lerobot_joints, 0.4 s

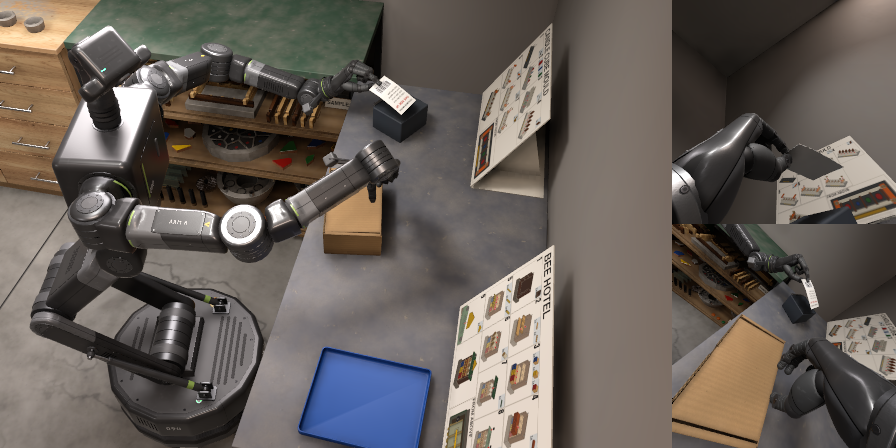R joints 96 12 -73 45 108 -79 -49, 615 -26 143, 1 2 -100, 14 99 2, 36, tips 15 22 124, 24 72 125, 6 72 125, -10 40 66, -21 39 60. L joints 47 63 -56 85 74 42 2, 628 366 161, 94 -32 -9, -11 -4 -99, 0, tips 15 -44 122, 17 -53 123, 7 -45 63, -10 -42 56, -22 -42 51. Torso joints 268. Base. Camera 573 -1115 1250, -3 66 -75, 100 3 -2
{"right_j1.pos": 96.1, "right_j2.pos": 12.5, "right_j3.pos": -73.0, "right_j4.pos": 45.3, "right_j5.pos": 108.0, "right_j6.pos": -78.7, "right_j7.pos": -49.3, "right_grip.pos": 37, "right_thumb_x.pos": 15.1, "right_thumb_y.pos": 21.5, "right_thumb_z.pos": 124.3, "right_index_x.pos": 23.7, "right_index_y.pos": 72.4, "right_index_z.pos": 125.1, "right_middle_x.pos": 6.4, "right_middle_y.pos": 72.2, "right_middle_z.pos": 125.5, "right_ring_x.pos": -9.9, "right_ring_y.pos": 40.1, "right_ring_z.pos": 66.2, "right_little_x.pos": -21.4, "right_little_y.pos": 38.8, "right_little_z.pos": 59.6, "left_j1.pos": 46.8, "left_j2.pos": 63.2, "left_j3.pos": -55.6, "left_j4.pos": 85.3, "left_j5.pos": 73.6, "left_j6.pos": 41.8, "left_j7.pos": 2.3, "left_grip.pos": 0, "left_thumb_x.pos": 15.0, "left_thumb_y.pos": -44.1, "left_thumb_z.pos": 122.3, "left_index_x.pos": 16.9, "left_index_y.pos": -53.0, "left_index_z.pos": 123.5, "left_middle_x.pos": 6.7, "left_middle_y.pos": -44.9, "left_middle_z.pos": 62.6, "left_ring_x.pos": -10.3, "left_ring_y.pos": -42.1, "left_ring_z.pos": 56.1, "left_little_x.pos": -21.9, "left_little_y.pos": -41.7, "left_little_z.pos": 51.4, "t1.pos": 267.7, "forward.pos": 0.0, "left.pos": 0.0, "turn_left.pos": 0.0}

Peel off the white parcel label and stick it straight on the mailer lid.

{"right_j1.pos": 96.1, "right_j2.pos": 12.4, "right_j3.pos": -73.0, "right_j4.pos": 45.1, "right_j5.pos": 108.0, "right_j6.pos": -78.7, "right_j7.pos": -49.4, "right_grip.pos": 37, "right_thumb_x.pos": 14.9, "right_thumb_y.pos": 21.4, "right_thumb_z.pos": 124.0, "right_index_x.pos": 24.0, "right_index_y.pos": 72.5, "right_index_z.pos": 125.1, "right_middle_x.pos": 6.3, "right_middle_y.pos": 72.2, "right_middle_z.pos": 125.8, "right_ring_x.pos": -10.0, "right_ring_y.pos": 40.1, "right_ring_z.pos": 66.3, "right_little_x.pos": -21.3, "right_little_y.pos": 39.0, "right_little_z.pos": 59.8, "left_j1.pos": 35.2, "left_j2.pos": 55.0, "left_j3.pos": -48.2, "left_j4.pos": 108.4, "left_j5.pos": 104.3, "left_j6.pos": 50.2, "left_j7.pos": -52.5, "left_grip.pos": 0, "left_thumb_x.pos": 18.8, "left_thumb_y.pos": -68.6, "left_thumb_z.pos": 109.6, "left_index_x.pos": 21.7, "left_index_y.pos": -28.4, "left_index_z.pos": 109.8, "left_middle_x.pos": 6.7, "left_middle_y.pos": -44.9, "left_middle_z.pos": 62.5, "left_ring_x.pos": -10.5, "left_ring_y.pos": -42.3, "left_ring_z.pos": 56.0, "left_little_x.pos": -21.5, "left_little_y.pos": -41.7, "left_little_z.pos": 51.2, "t1.pos": 267.5, "forward.pos": 0.0, "left.pos": 0.0, "turn_left.pos": 0.0}
